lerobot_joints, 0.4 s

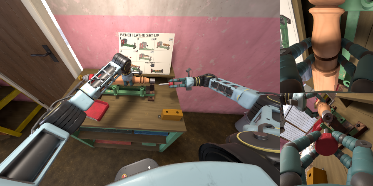R joints 42 73 -61 69 -11 73 -153, 504 -353 151, 35 92 -19, 59 -37 -71, 19, tips 19 -17 130, 19 18 130, -19 18 130, -19 -18 130. L joints 70 -8 -60 55 41 -78 33, 621 -100 152, 42 -20 -88, -83 30 -47, 46, tips 19 31 130, 19 -31 131, -19 -29 131, -19 28 130. Torso joints 689. Base. Head -16 49. Camera 129 -25 585, 62 -18 -76, -28 -96 0
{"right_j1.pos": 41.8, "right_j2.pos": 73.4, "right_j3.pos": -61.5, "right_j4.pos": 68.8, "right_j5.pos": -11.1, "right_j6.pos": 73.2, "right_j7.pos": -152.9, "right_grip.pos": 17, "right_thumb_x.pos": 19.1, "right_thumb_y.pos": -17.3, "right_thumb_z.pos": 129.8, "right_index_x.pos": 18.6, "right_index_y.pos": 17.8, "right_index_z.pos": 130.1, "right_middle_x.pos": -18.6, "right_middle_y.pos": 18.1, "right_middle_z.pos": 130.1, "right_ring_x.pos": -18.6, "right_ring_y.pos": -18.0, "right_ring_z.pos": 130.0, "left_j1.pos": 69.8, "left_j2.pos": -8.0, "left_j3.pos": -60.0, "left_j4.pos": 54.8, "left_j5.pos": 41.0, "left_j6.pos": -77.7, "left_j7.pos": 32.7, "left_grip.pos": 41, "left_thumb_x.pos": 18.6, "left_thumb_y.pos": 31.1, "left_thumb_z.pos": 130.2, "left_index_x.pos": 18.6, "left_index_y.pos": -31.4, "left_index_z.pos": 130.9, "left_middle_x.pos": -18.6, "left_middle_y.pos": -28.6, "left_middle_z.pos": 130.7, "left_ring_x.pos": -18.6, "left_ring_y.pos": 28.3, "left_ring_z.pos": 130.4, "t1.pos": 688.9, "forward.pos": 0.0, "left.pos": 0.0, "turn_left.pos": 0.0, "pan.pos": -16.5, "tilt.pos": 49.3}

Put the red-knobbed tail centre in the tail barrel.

{"right_j1.pos": 43.6, "right_j2.pos": 59.6, "right_j3.pos": -59.4, "right_j4.pos": 48.9, "right_j5.pos": -8.2, "right_j6.pos": 85.4, "right_j7.pos": -157.7, "right_grip.pos": 3, "right_thumb_x.pos": 18.1, "right_thumb_y.pos": 0.9, "right_thumb_z.pos": 122.5, "right_index_x.pos": 19.6, "right_index_y.pos": -11.2, "right_index_z.pos": 115.1, "right_middle_x.pos": -17.6, "right_middle_y.pos": -11.9, "right_middle_z.pos": 114.1, "right_ring_x.pos": -17.6, "right_ring_y.pos": 12.0, "right_ring_z.pos": 114.0, "left_j1.pos": 69.8, "left_j2.pos": -7.9, "left_j3.pos": -60.0, "left_j4.pos": 55.2, "left_j5.pos": 40.9, "left_j6.pos": -78.0, "left_j7.pos": 32.9, "left_grip.pos": 28, "left_thumb_x.pos": 18.6, "left_thumb_y.pos": 8.0, "left_thumb_z.pos": 124.1, "left_index_x.pos": 18.6, "left_index_y.pos": 6.6, "left_index_z.pos": 115.9, "left_middle_x.pos": -18.6, "left_middle_y.pos": 6.3, "left_middle_z.pos": 116.7, "left_ring_x.pos": -18.6, "left_ring_y.pos": -5.8, "left_ring_z.pos": 116.4, "t1.pos": 689.1, "forward.pos": 0.0, "left.pos": 0.1, "turn_left.pos": 0.0, "pan.pos": -16.5, "tilt.pos": 49.3}
